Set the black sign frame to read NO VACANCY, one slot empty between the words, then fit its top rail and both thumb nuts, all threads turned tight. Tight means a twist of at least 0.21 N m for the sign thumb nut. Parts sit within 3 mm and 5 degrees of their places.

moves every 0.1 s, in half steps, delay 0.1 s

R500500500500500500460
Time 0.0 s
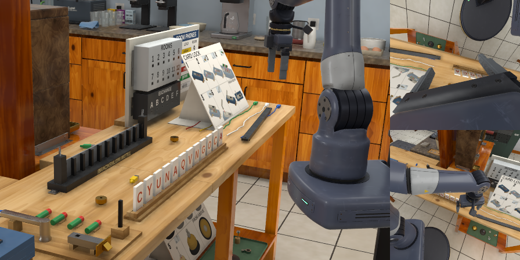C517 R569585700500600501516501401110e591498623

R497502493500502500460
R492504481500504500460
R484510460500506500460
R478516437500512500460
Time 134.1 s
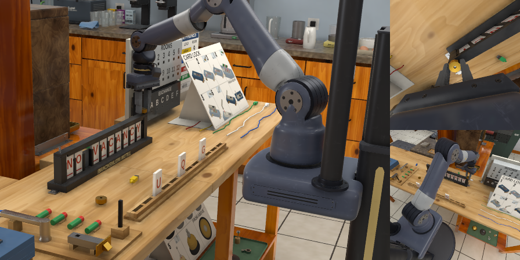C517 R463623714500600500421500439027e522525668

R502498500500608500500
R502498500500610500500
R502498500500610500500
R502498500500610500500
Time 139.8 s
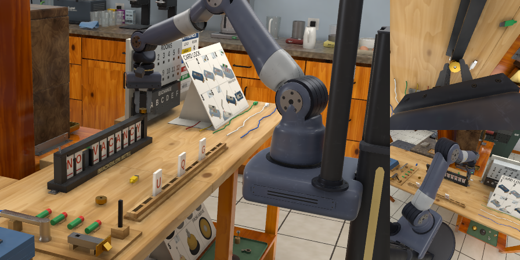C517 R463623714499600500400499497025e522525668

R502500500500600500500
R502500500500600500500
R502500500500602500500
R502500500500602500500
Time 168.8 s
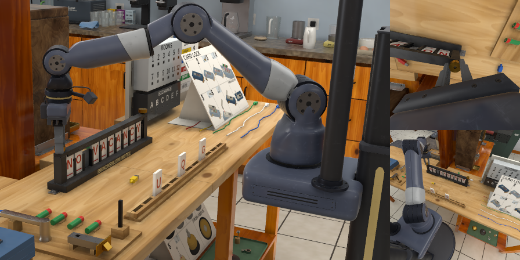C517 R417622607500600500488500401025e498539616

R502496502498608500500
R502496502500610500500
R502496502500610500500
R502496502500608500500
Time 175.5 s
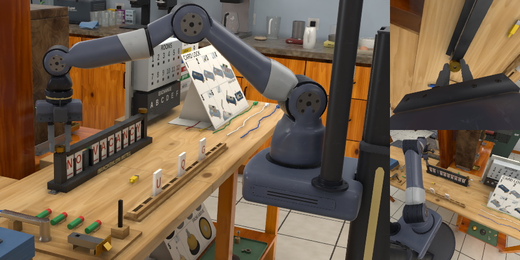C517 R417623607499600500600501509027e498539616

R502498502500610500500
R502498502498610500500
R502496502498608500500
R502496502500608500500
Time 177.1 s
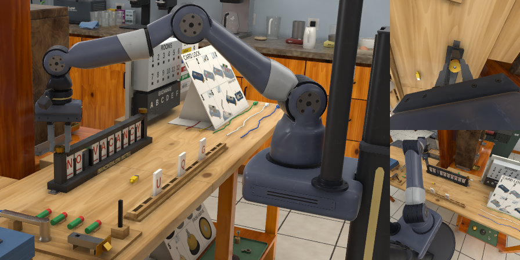C517 R417623607500600500401500511027e498539616

R502496502500608500500
R502496500500610500500
R502496500500610500500
R502496502500602500500
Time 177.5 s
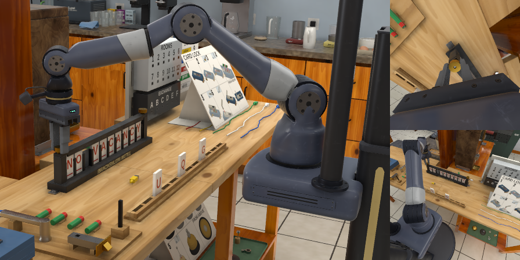C517 R417623607500600500442500581027e497539616

R502496502500562500500
R502496502500522500500
hold
hold
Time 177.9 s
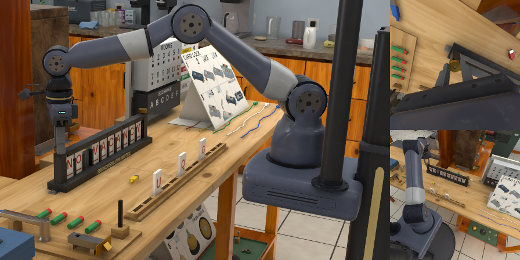C517 R417623607500600500466500594027e498539616

R502496502500500500510
R502496502500500500508
hold
hold
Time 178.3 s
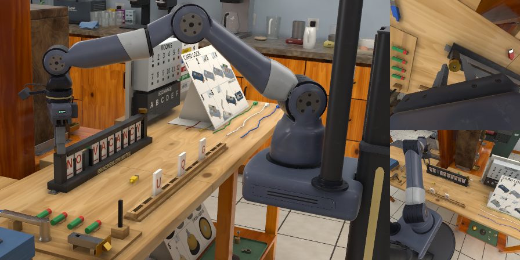C517 R417622607500600500467500594035e498539617

R502498500500492500500
R502498500500456500500
R502498500500418500500
R502498502500400500500
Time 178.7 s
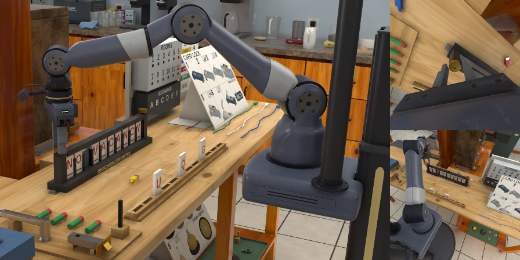C517 R417622607500600500438500578035e497539616

R502498502498398500500
R502500502498396500500
R502498502500396502500
R504498501500396502500
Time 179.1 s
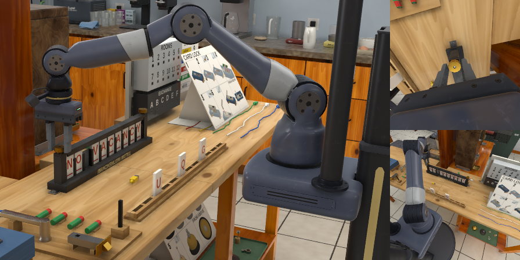C517 R417623607499600500401499512035e498539617

R504498499500398500500
R502498502500398500500
R502498502500396500500
R502498502500396500500
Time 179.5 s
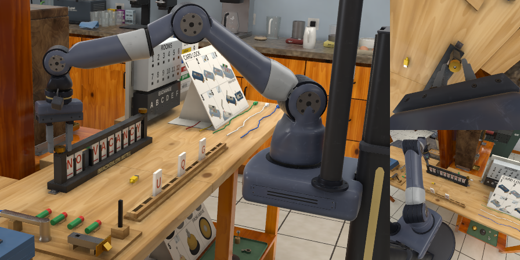C517 R417623607499600500422499438035e498539617

R502498500500398500500
R502498500500398500500
R502498502500406500500
R502498502500440500500
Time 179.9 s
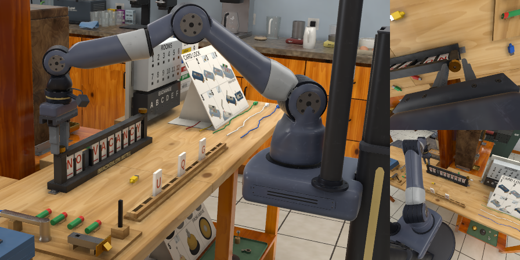C517 R417623607499600500486500401035e498539616

hold
hold
R502498502500500500465
hold
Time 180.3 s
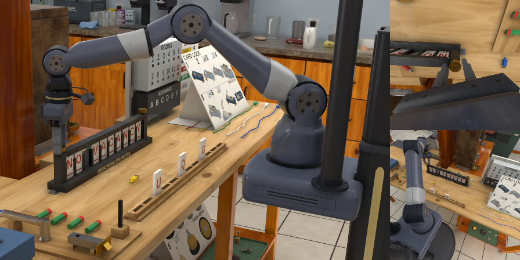C517 R417623607500600500495500400034e497539616

hold
hold
hold
hold
R502498502500544500500
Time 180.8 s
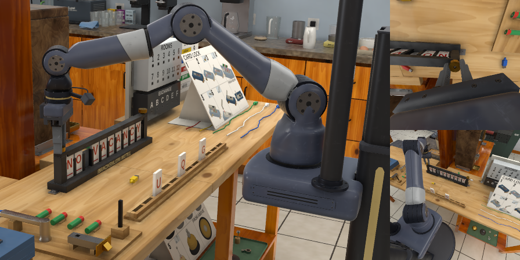C517 R417623607500600500495500400025e497539616

R502498502500586500500
R502498502500600500500
R502498502500600500500
R502498502500602500500
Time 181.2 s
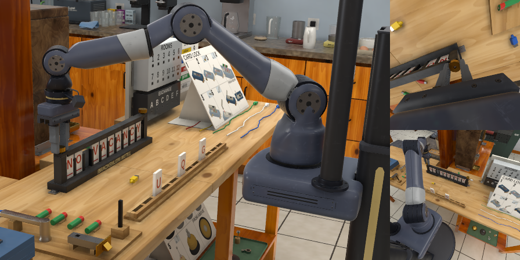C517 R417623607500600500439500421025e497539617

R502498502500600500500
R502498502500600500500
R502498502500600500500
R502498502500600500500
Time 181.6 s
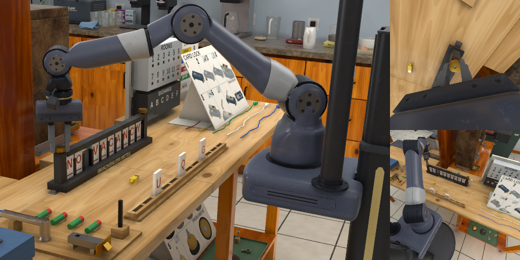C517 R417623607499600500401499485025e498539617

R502498502500600500500
R502498502500600500500
R502498502500596500500
R502498502500560500500
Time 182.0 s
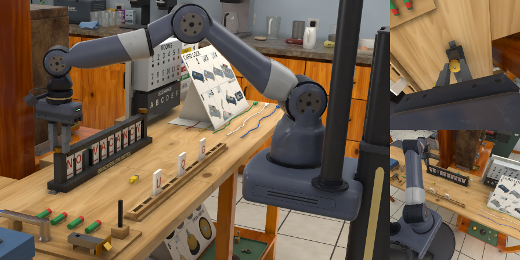C517 R417623607499600500417499556025e498539617

hold
R502498500500506500500
hold
R502498500500504500515
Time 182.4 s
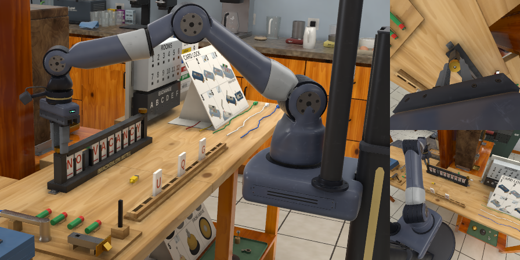C517 R417623607499600500428500569025e498539616

hold
R502498502
hold
hold
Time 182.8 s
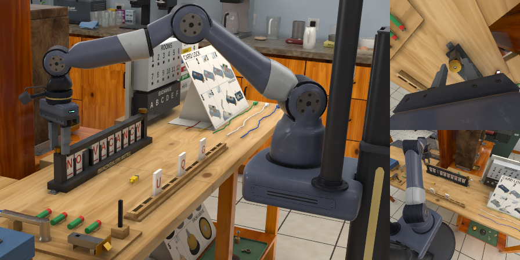C517 R417623607499600500429500570040e498539616

hold
R502486502500500500530
R502470500
R504446499
R510426498
